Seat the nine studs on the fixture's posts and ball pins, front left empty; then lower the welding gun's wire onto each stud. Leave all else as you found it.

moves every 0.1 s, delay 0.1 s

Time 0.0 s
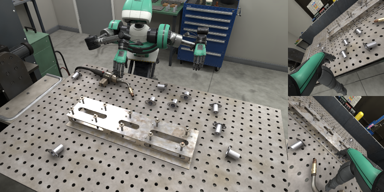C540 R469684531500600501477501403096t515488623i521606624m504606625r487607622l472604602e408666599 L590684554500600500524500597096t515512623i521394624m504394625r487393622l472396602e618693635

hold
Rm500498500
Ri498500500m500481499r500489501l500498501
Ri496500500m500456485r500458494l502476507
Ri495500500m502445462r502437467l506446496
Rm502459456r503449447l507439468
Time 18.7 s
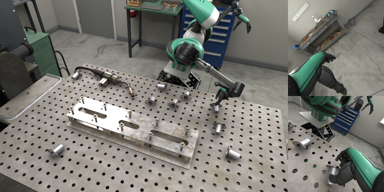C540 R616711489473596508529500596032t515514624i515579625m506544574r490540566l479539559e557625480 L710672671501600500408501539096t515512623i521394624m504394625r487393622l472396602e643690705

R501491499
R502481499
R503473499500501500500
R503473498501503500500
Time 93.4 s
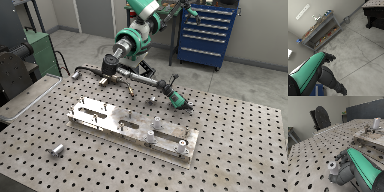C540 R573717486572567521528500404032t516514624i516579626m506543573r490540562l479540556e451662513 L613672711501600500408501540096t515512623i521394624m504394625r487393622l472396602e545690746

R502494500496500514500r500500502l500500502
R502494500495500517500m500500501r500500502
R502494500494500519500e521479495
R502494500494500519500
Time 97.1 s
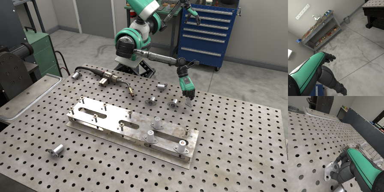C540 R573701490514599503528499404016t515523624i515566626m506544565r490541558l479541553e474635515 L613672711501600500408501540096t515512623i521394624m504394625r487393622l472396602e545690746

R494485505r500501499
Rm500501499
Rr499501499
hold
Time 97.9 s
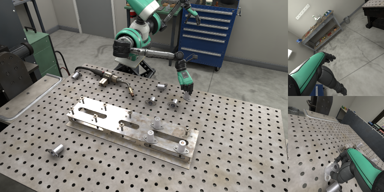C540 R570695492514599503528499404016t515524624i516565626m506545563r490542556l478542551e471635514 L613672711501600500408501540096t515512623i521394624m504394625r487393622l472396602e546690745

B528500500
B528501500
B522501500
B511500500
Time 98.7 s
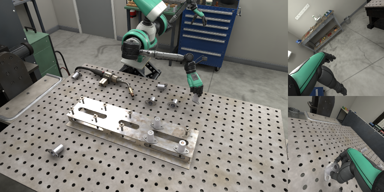C540 R582695487514599503528499404016t515524624i516565626m506545562r490542556l478542551e483635509 L625672706501600500408501540096t515512623i521394624m504394625r487393622l472396602e558690740

hold
Rt503519495r500501500
hold
hold
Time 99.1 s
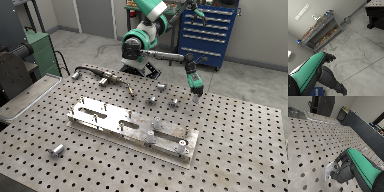C540 R583695487514599503528499404016t515524624i516565626m506545562r490542556l478542551e484635509 L626673705501600500408500540096t515512623i521394624m504394625r487393622l472396602e558690740

hold
hold
hold
Re502487505
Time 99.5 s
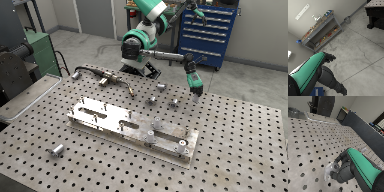C540 R583695487514599503528499404016t516524624i516565626m506545562r490543556l478542551e483635509 L625672705501600500408501540096t515512623i521394624m504394625r487393622l472396602e558690740

R500499501e505476510
Ri501483495e506472513
Re507473514
Re508472516
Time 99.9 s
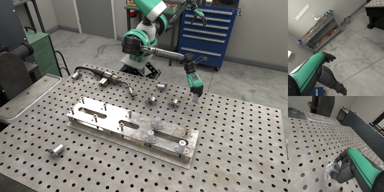C540 R583695487514599503528499404016t516524624i515565626m506545562r490543556l478542551e485628512 L625672705501600500408501540096t515512623i521394624m504394625r487393622l472396602e558691740

Re507479512
hold
hold
hold
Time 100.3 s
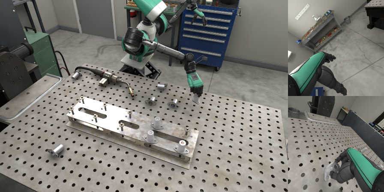C540 R583695487514599503528499404016t516524624i515566626m506545562r490543556l478542551e488620517 L626672705501600500408501540096t515512623i521394624m504394625r487393622l472396602e558690740

hold
R490497503501504501500
R480495505502510502500
R471494508504514503500
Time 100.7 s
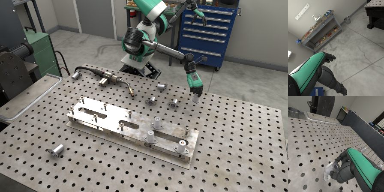C540 R580695488513599503525500403016t516524624i515566626m506545562r490543556l478542551e486619517 L626672705501600500408501540096t515512623i521394624m504394625r487393622l472396602e558690740

R466494509505517504500
R463494510505518505500
R463494510505519505500
R462494511505519505500t500518495i503482494
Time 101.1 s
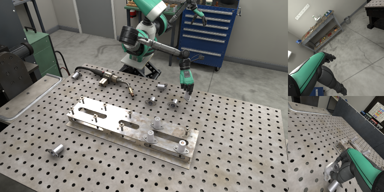C540 R567692491509599507501507400016t516524624i515566626m506545562r490543556l478542551e479618519 L625672705501600500408501540096t515512623i521394624m504394625r487393622l472396602e558690740

R462494511505519505500
R462494510505519505500
R463494510505519505500
R462494510505519505500
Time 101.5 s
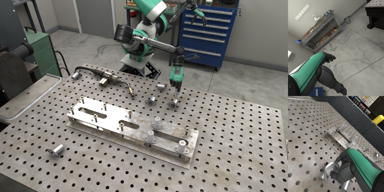C540 R553690495507599510477512403016t515524624i515566626m506545562r490543556l478542551e473617521 L625672705501600500408501540096t515512623i521394624m504394625r487393622l472396602e558690740

R462494509505519505500
R463494506504519505500
R466494502503519505500e487494511
R469494494501519504500e490494510
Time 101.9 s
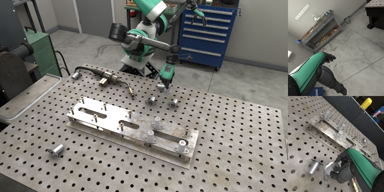C540 R536688499505599515449515415016t515524624i515566626m506545562r490543556l478542551e464615525 L625672705501600500408501540096t515512623i521394624m504394625r487393622l472396602e558690740

R471494486499519503500e492495509
R473493481498520502500e494495507
R473494479497520503500
R475494479497519502500
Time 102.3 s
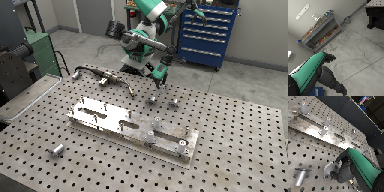C540 R525685493506599512427513433016t515524624i515566626m506545562r490543556l478542551e461613528 L625672705501600500408501540096t515512623i521394624m504394625r487393622l472396602e558690740

R475494480497519502500
R475494480497519502500
R475494479496520503500
R475494479496520503500
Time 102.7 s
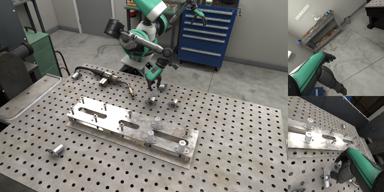C540 R516684486506600507413509451016t515524624i515566626m506545562r490543556l478542551e460612529 L625672705501600500408501540096t515512623i521394624m504394625r487393622l472396602e558690740

R475494479497520502500
R475494479497519502500
R476495479497519502500
R476495480496519502500
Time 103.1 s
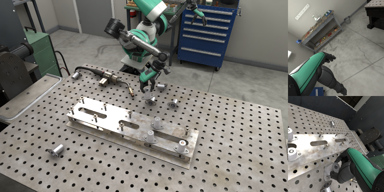C540 R505681477504600502403504477016t515524624i515566626m506545562r490543556l478542551e461612529 L625672705501600500408501540096t515512623i521394624m504394625r487393622l472396602e558690740

R476494480496519502500
R475494480496519502500
R475494480497519502500
R476495479497519502500
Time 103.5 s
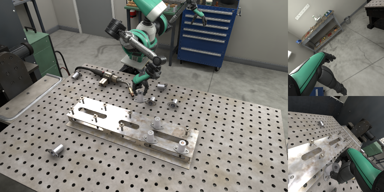C540 R494679467501600495400501508016t515524624i515566626m506545562r490543556l478542551e463613527 L625672705501600500408501540096t515512623i521394624m504394625r487393622l472396602e558691740

R476495479497519502500
R478498481496518502500
R480501484497515502500
R487509489498510501500
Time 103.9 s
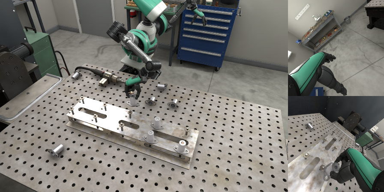C540 R486678459497600492405500531016t515524624i515566626m506545562r490543556l478542551e465615524 L625672705501600500408501540096t515512623i521394624m504394625r487393622l472396602e558691740

R493516494499505501500
R498520498499502501500
R500518500
R500510501
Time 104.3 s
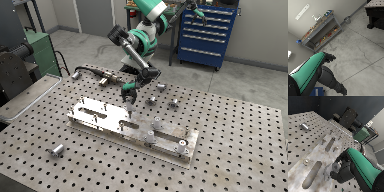C540 R482685456495599490409499540016t515524624i515566626m506545562r490543556l478542551e466619521 L625672705501600500408501540096t515512623i521394624m504394625r487393622l472396602e558691740

hold
hold
hold
hold
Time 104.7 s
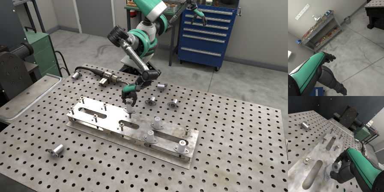C540 R482687456495599490408499540016t515524624i515566626m506545562r490543556l478542551e466619521 L625672705501600500408501540096t515512623i521394624m504394625r487393622l472396602e558690740

R501500498500499500500
R501501497501498500500
R501505497501498500500
R501509498
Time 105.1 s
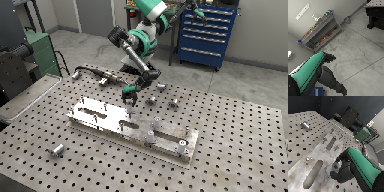C540 R482687455495599491408499539016t515524624i515566626m506545562r490543556l478542551e467620520 L625672705501600500408501540096t515512623i521394624m504394625r487393622l472396602e558690740

R501513499
R500516500
R500518501
R500515501
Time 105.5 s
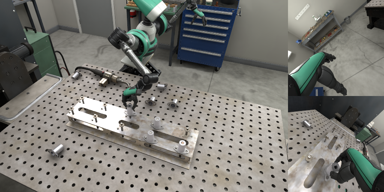C540 R482692455495599491408499538016t515524624i515566625m506545562r490543556l478542551e467622519 L625672705501600500408501540096t515512623i521394624m504394625r487393622l472396602e558690740

R500509500
hold
hold
hold
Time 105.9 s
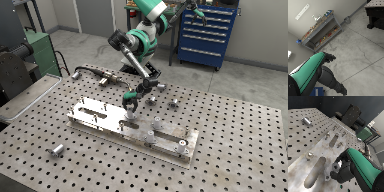C540 R482697455495599491408499538016t515524624i515566625m506545562r490543556l478542551e467624518 L625672705501600500408501540096t515512623i521394624m504394625r487393622l472396602e558690740

hold
hold
R499500501
R499501501
R500503501
